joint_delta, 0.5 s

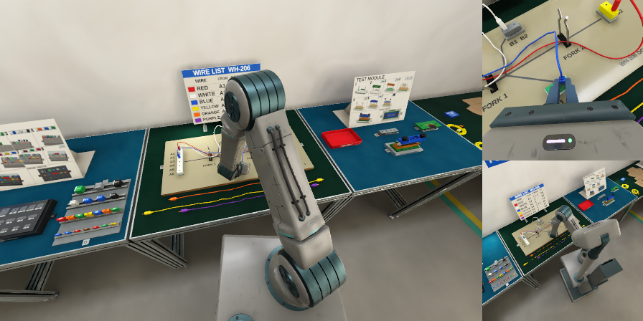R joints -29 41 5 128 61 -39 -17, 522 165 914, 65 -19 -74, -28 -96 0, 11. Torso joints 600. Base. Camera -2 152 1605, 62 2 -78, 3 -100 0

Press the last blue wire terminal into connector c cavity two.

R504522501491485498513495 B500500500
